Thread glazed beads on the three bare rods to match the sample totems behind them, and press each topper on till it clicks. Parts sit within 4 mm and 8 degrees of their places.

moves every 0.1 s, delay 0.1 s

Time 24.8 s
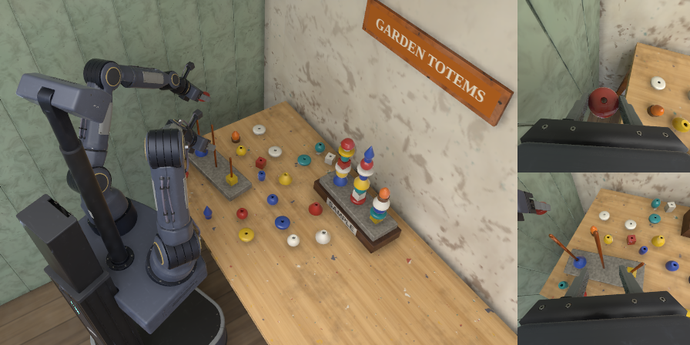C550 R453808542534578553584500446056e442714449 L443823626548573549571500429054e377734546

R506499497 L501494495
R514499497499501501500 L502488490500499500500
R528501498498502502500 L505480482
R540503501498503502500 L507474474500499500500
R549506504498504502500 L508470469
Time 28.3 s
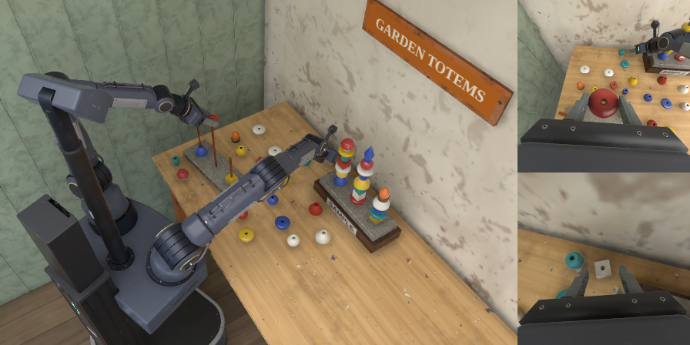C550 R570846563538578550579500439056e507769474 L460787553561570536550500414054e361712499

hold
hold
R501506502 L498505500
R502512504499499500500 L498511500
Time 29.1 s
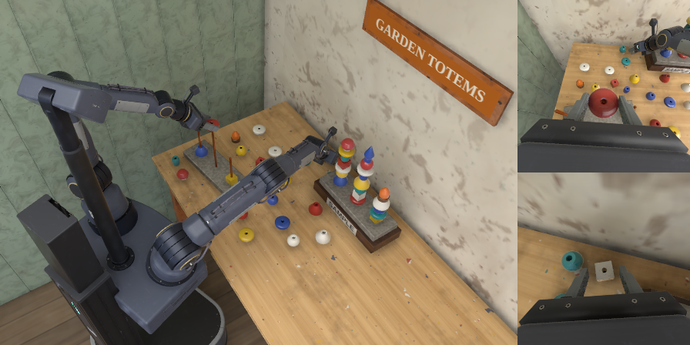C550 R571852566538578550580500440056e507775477 L459794553561570536550500414054e364712500

R501510503501500499460 L499534499
R501506502500500500460 L499542499
L499543499
R499500499500500500460 L498544499
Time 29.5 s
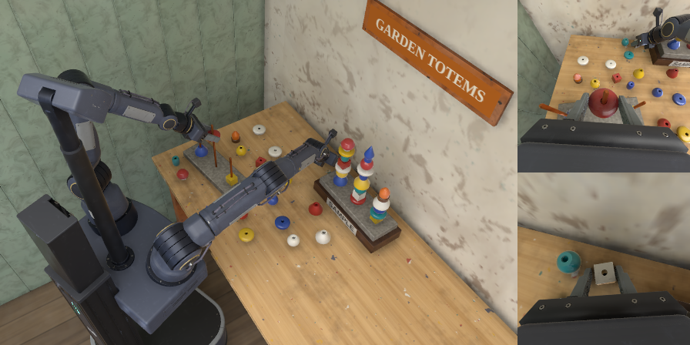C550 R572856567538578550580500440036e507780479 L459809553561571536550500414054e373713503

R499499499500500500468 L498543499
L498543499
L499543499
L499543499
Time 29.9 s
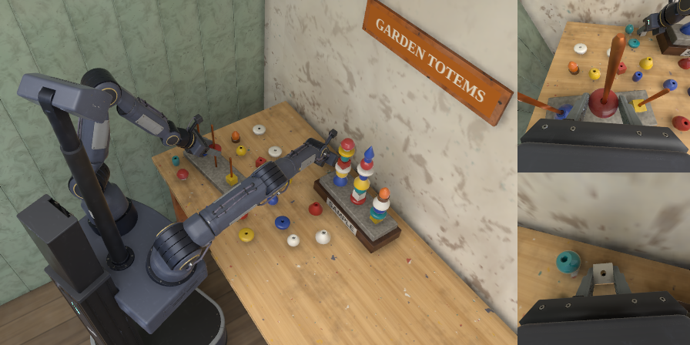C550 R572856567538578550580500440031e507781479 L459828553561570536550500414054e387718510

L499540499
L498535499
L499526500
L499518500500500500522
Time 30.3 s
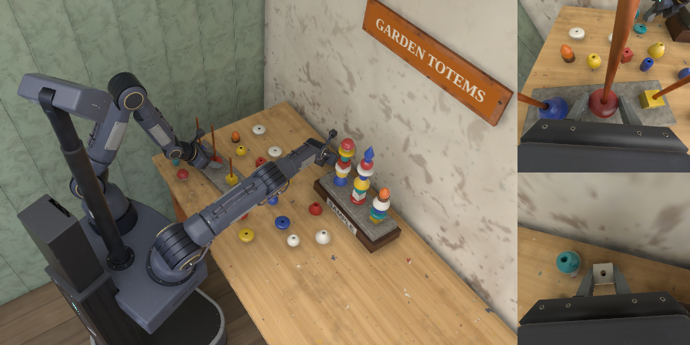C550 R572856567538578550580500440031e507781479 L459844553562570535550500413054e403727517

L499510500
L499505499
hold
hold
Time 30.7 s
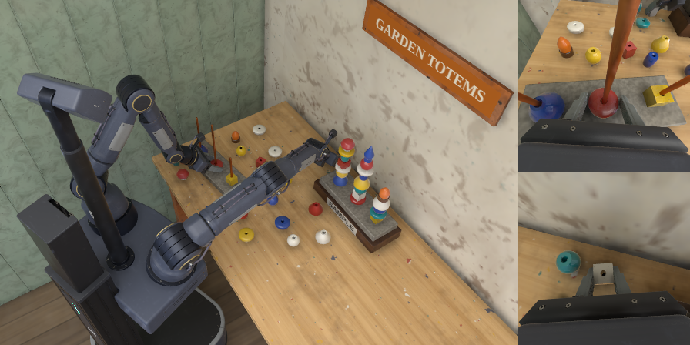C550 R572856567538578550580500440031e507781479 L459848553561570535550500413067e408731519

L499499500
hold
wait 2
L497493499
L495485498500501501500
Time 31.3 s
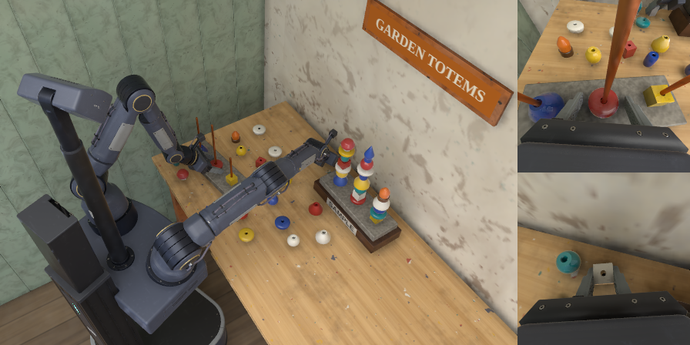C550 R572856567538578550580500440031e507781479 L459848553561571535550500413076e408731519

L493473496500502501500
L494463495499502502500
L496458496498502502500
L499456497498502503492
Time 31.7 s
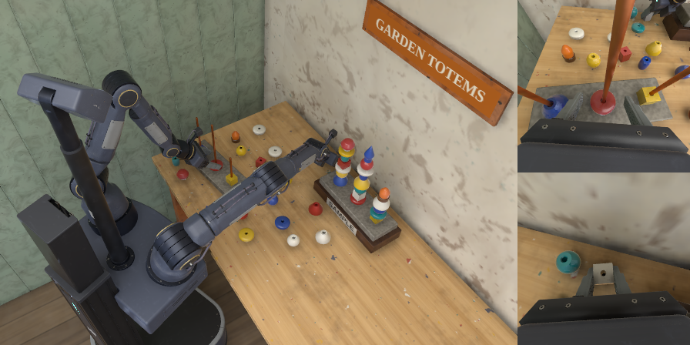C550 R572856567538578550580500440031e507781479 L457838552561572534548500413076e397723516

L502457498499503503500
L505459499499504503500
L507461501498505503500
R498498499 L509461503498506504500
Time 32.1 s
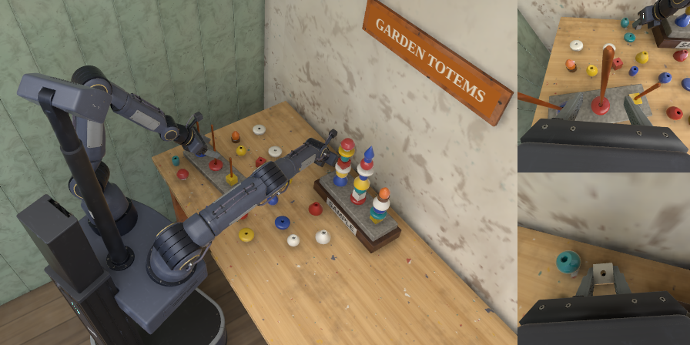C550 R572856567538578550580500440031e507781479 L458821551559575530545500411072e379716511

R496493499500499500500 L511463505498508504500
R492486499 L514464507499511504500
R484474498499499500500 L516469510499513503500
R476465496498499501500 L518475512499515503500
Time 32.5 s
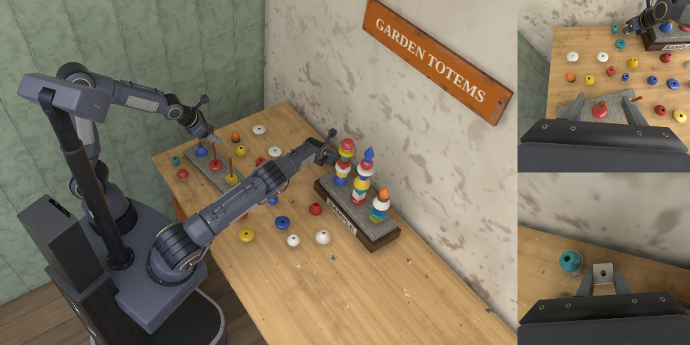C550 R571854567537578550580500440031e507778478 L463805553558579521534500406068e369715515

R469459494497498502500 L518483515499517503500
R464458492497498503500 L518490516499519502500
R461460492497499502500e484458488 L517498517500519501500
R458461492497500502500 L516504517500519500500
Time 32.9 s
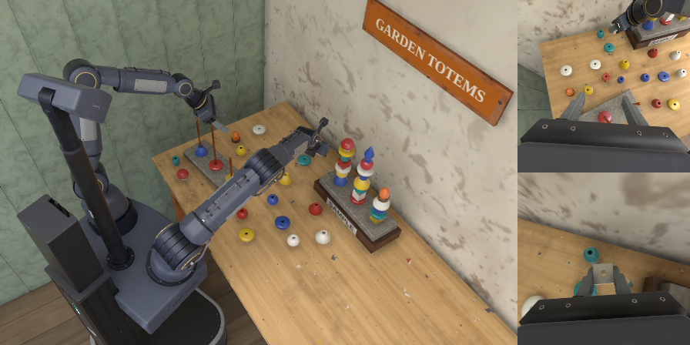C550 R559838565535580549581500442031e502760474 L471798559557582506511500401068e371719525

R456463492497500502500 L514511516500519499500
R455464492497501502500 L512516517500519499500
R455467492498502502500 L511520516500518499500
R453467492499502501500 L510524516500519498500e521529530
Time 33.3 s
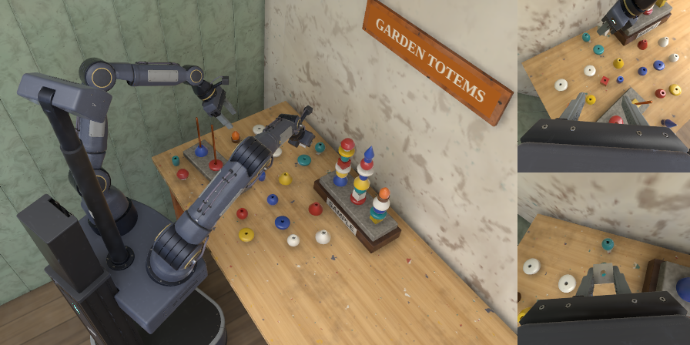C550 R542824562533583545581500442031e493743469 L477802567557582491484500401068e378727537

R453469492499502501500 L508529515500519498500
R452470493499503501500 L507533515500519498500
R451471494499503500500 L505538515499519498500
R451471495500503500500 L503542514499518497500
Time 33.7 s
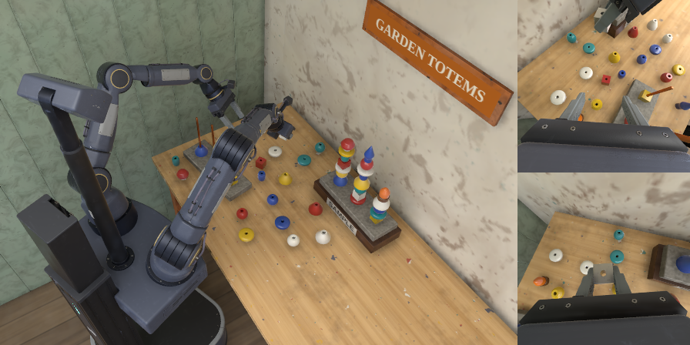C550 R523811559533584543579500439031e481731464 L481814573553581475458500409068e386740550

R450471495500504500500 L501547512499518497500
R451473495501504499500 L498547508499516498500
R450474495502505498500 L496544505499514499500
R450474495502505498500 L495535502499510499500
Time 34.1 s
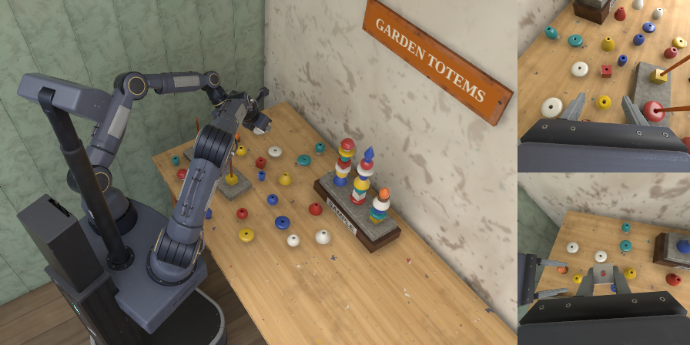C550 R503799557536583542576500435031e469723460 L481833579547578460436500423068e393758560

R450474496502505498500 L495525499500506499500
R450475497502505498500 L495515498500503499500
R450478497502505497500 L498506498
R449481496503506497500 L499502499
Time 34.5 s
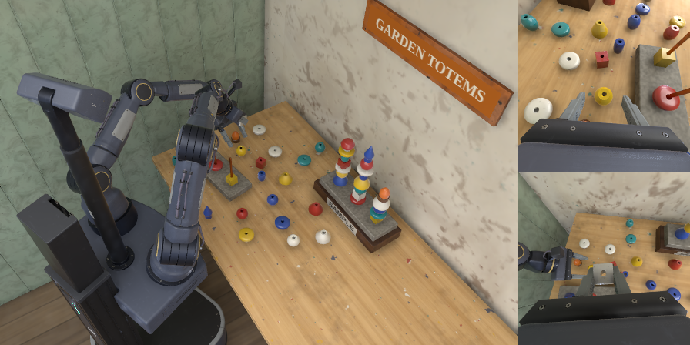C550 R482789556542581542571500430031e458718456 L479844579544577454428500431068e395767564

R455487496502505498500
R461492496501504499500
R473497497501503499500
R484499497
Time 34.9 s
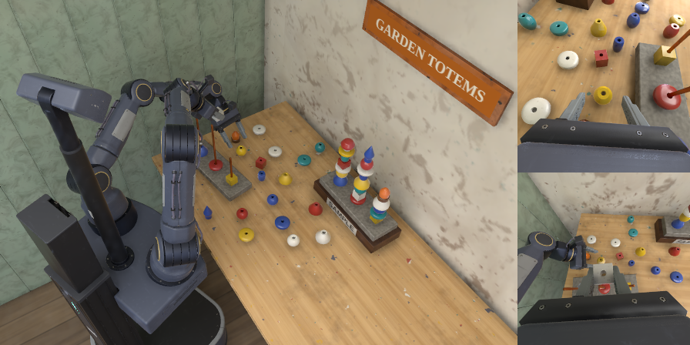C550 R463783554547578541566500425031e449717456 L479845579544577454428500431068e395768564

R493500497
hold
hold
hold
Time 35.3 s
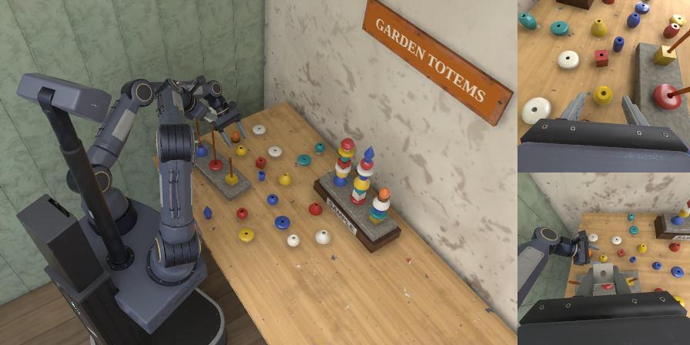C550 R459783554548578541565500424031e447716456 L479845579544577454428500431068e395768564

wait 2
R500500498
R501500498 L501499498
hold
L500499499
hold
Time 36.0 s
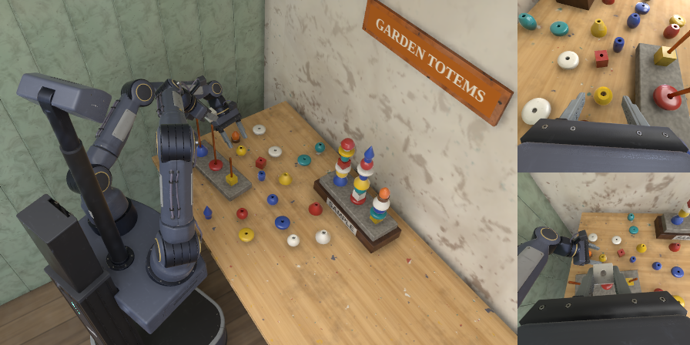C550 R459784554548578541565500424031e447716456 L480845579544577454428500431068e395768564

R499500499
R499505498
R499512498
R500516498500501500500
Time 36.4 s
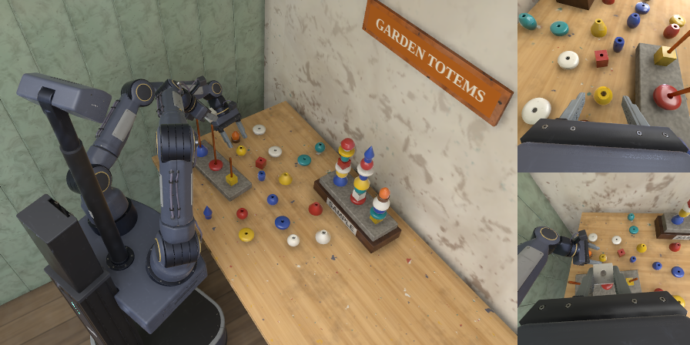C550 R459784554548578541565500424031e447716456 L479845579544577454428500431068e395768564

R500517499
R500516499
R500515498
R500520498
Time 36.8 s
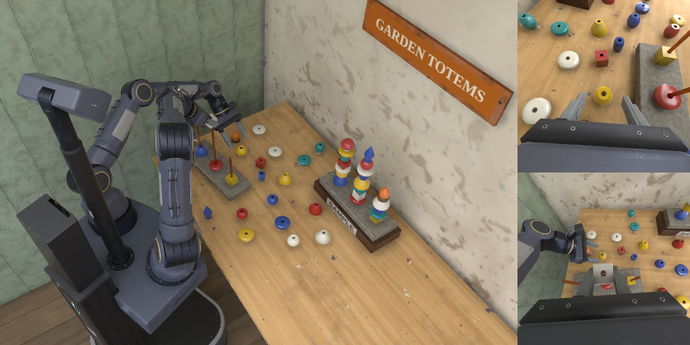C550 R459792554549578540564500423031e446717458 L479845579544577454428500431068e395768564

R500526498
R500534499
R499542499e496509520
R499549499e493512525
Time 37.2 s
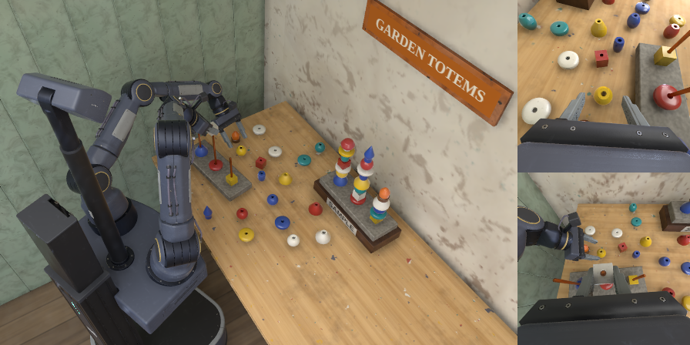C550 R459802553549578540564500423031e444719462 L479845579544577454428500431068e395768564

R500552499e488514528
R500554498
R500554498
R499546498
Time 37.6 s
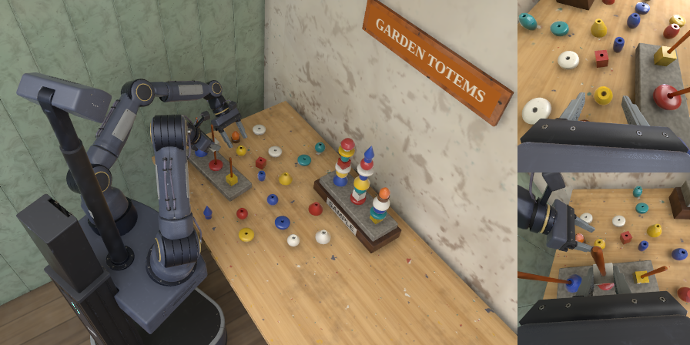C550 R459824554549578540564500423031e439725474 L479845579544577454428500431068e395768564

R499537499
R500526499
R500518498500500500521
R500510498
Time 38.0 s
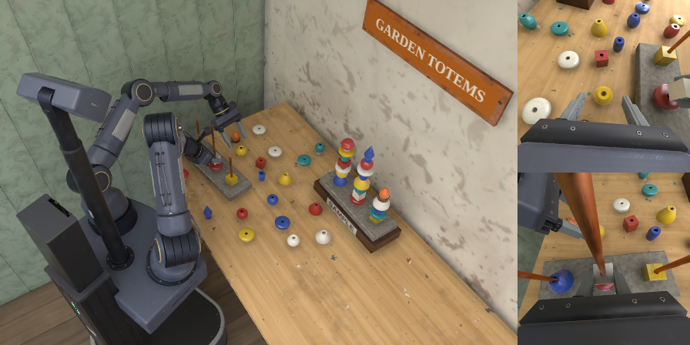C550 R459841554549578540564500423031e431732483 L479845579544577454428500431068e395768564

R500504499
R500501499
R500500499
hold
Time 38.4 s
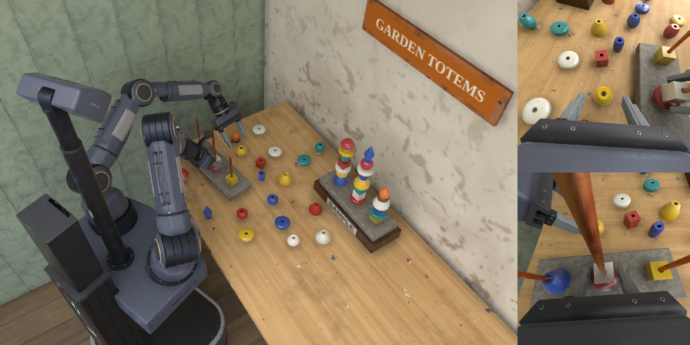C550 R459844553549578540564500423052e430734485 L479845579544577454428500431068e395768564

hold
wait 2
R495495495
R490490491501500499500
R482481483502501498500
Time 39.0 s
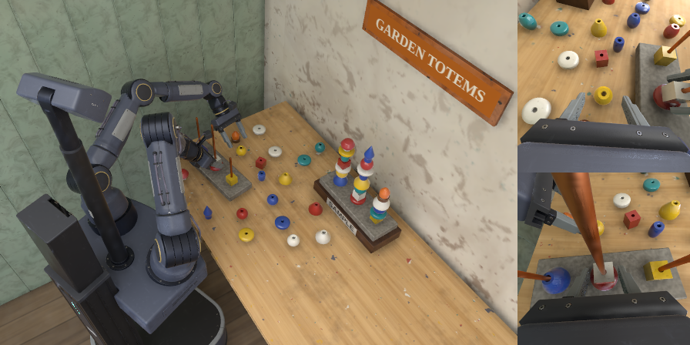C550 R459844553549578540564500423052e430734484 L479845579544577454428500431068e395768564

R478473476502502498500
R480467473502502498500
R488465473501503499528
R498466476500503499500
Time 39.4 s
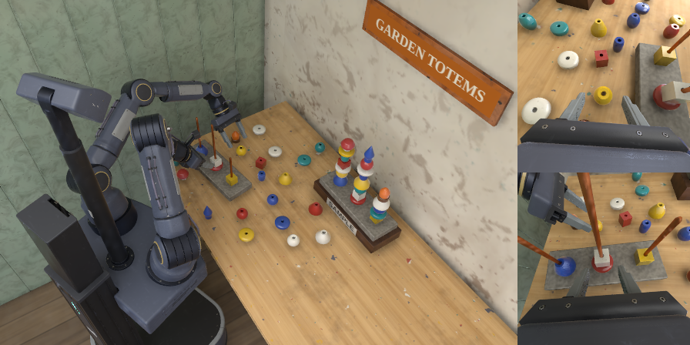C550 R451834545551575541563500422052e426726474 L479845579544577454428500431068e395768564

R507468479500503499500
R518471483500504499500
R527473487500505500500
R538477492500505500500
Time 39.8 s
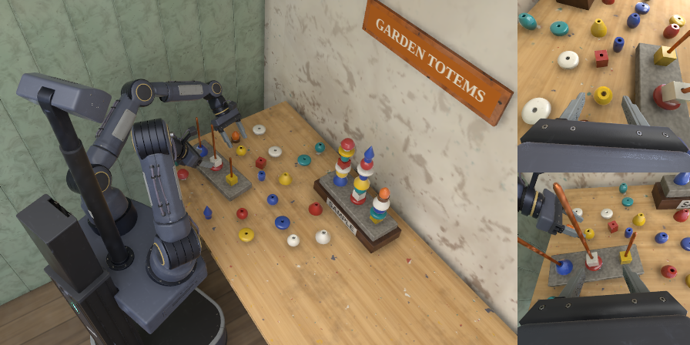C550 R453820536554574539559500419076e431719461 L479845579544577454428500431068e395768564

R546481496500505500500
R553486501500505500500
R557491505500505500500
R557498508500504500500
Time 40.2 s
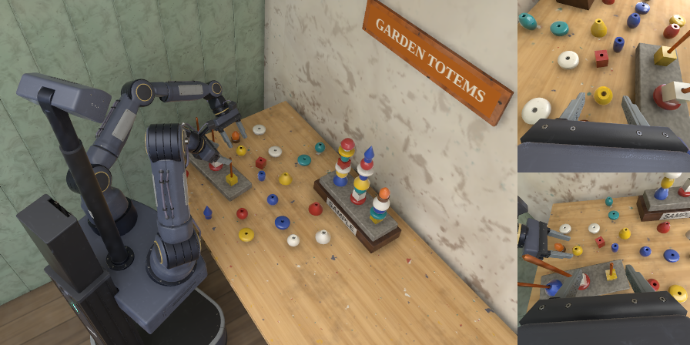C550 R471812535556575535553500415080e442716456 L479845579544577454428500431068e395768564

R555501510500503500500
R556505512500502500500
R555509514500502500500
R552514515500501501500
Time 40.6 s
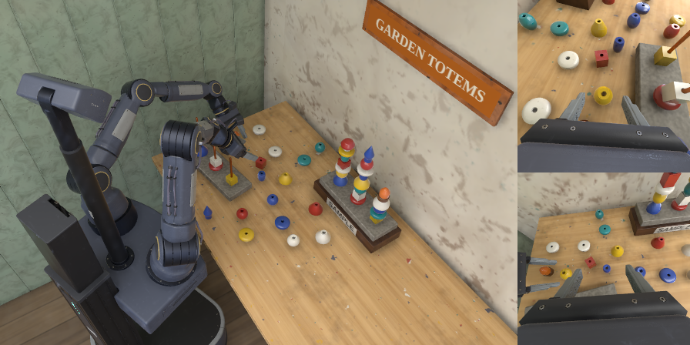C550 R495813539558575532549500413080e451719461 L479845579544577454428500431068e395768564

R551516516
R550519517
R548522519500499500500
R545525520500499501500
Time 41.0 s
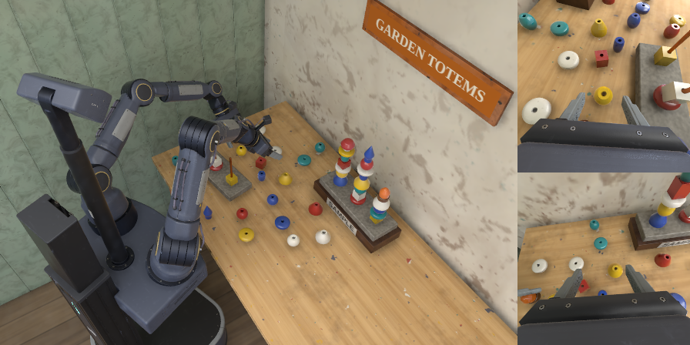C550 R517820546557576531548500412080e461726471 L480845579544577454428500431068e395768564

R545528521500498501500
R540532522500497501500
R534534523500497501500
R525534522500498501500
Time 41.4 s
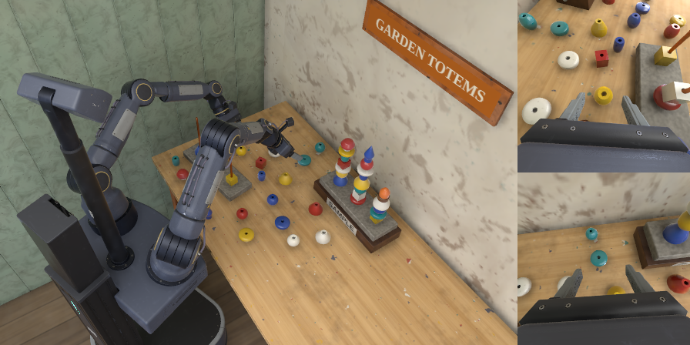C550 R535832555555577531550499413080e474738481 L480845579544577454428500431068e395768564

R517533519500498501500
R507524514
R502515509
R499506505
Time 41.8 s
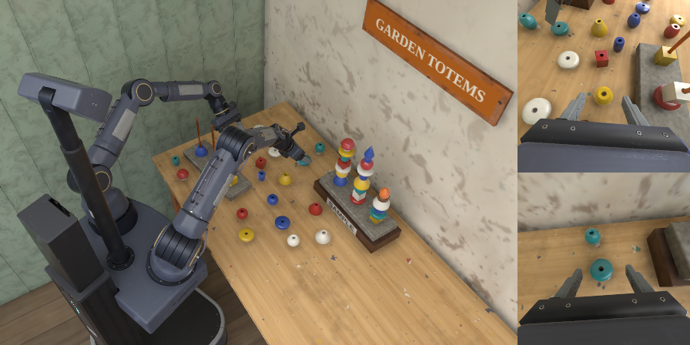C550 R544845563553578532552499415080e482752488 L480845579544577454428500431068e395768564

hold
hold
hold
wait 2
R501505500
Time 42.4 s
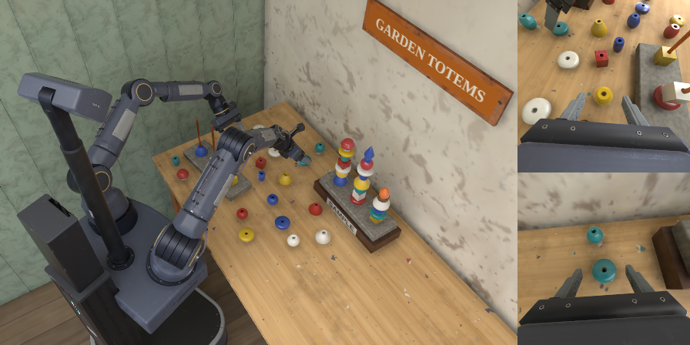C550 R544847564554578533552500415080e482754489 L480845579544577454428500431068e395768564

R503511502
R504513502
R504511502
R504511501
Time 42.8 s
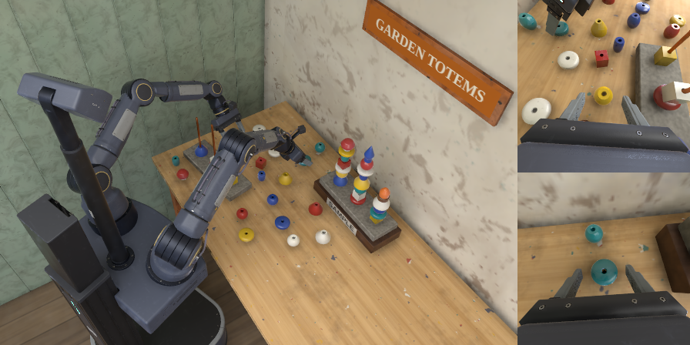C550 R545851565553578533552500415080e483757491 L480845579544577454428500431068e395768564

R504512501501500500460
R503510501500500500460e506512502
R501507501500500500460e505509501
Re503505501
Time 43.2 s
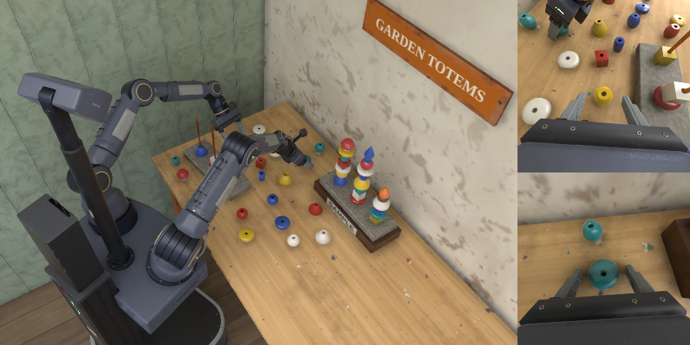C550 R547855566553578533552500415080e485762492 L480845579544577454428500431068e395768564

R499500499
R500499499500500500460
R500499499500500500460
R499499499500500500490
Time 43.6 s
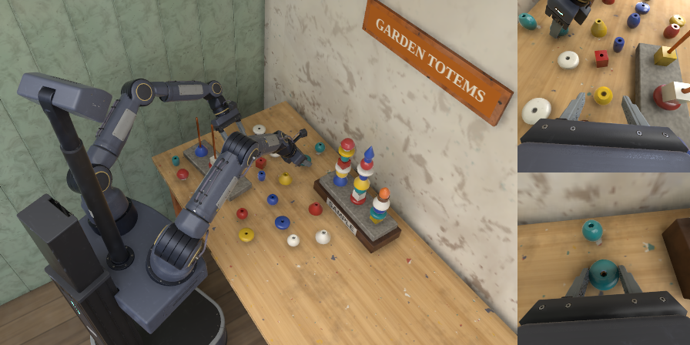C550 R547856566553578533552500415054e485762492 L480845579544577454428500431068e395767564

R499499499500500500490
R499499499500500500490
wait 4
R496494497
R492487494500501501500
R484476490499501501500
R476468486498502502500
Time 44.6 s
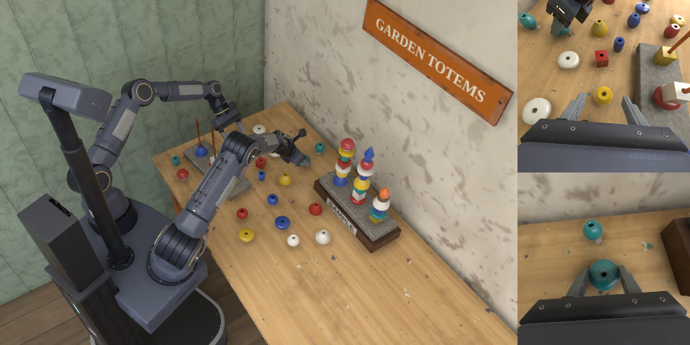C550 R545854565553578532552500415054e484760491 L480845579544577454428500431068e395768564

R469463484498503503500
R464461481499503503500
R461463480499503502500
R459465479499503501500
